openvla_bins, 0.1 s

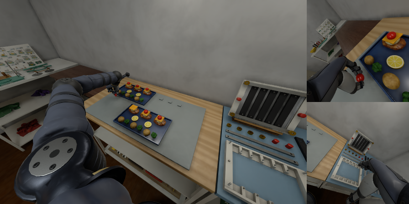R 301 129 145, 0 77 63, 65 -48 59, 96, tips 15 -12 123, 21 106 124, 4 106 125, -13 107 122, -28 104 102. L -310 -68 874, 1 77 64, 75 42 -51, 21, tips 15 -27 125, 25 -61 127, 6 -64 125, -10 -41 61, -21 -40 56. Base. Camera 562, 0 -77 -64

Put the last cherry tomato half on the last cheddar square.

128 128 128 128 128 128 255 128 128 128 128 128 128 128 128 128 128 128 128 128 128 128 140 131 116 128 134 132 18 128 128 128 128 128 128 128 128 128 128 128 128 128 128 128 128 128 128
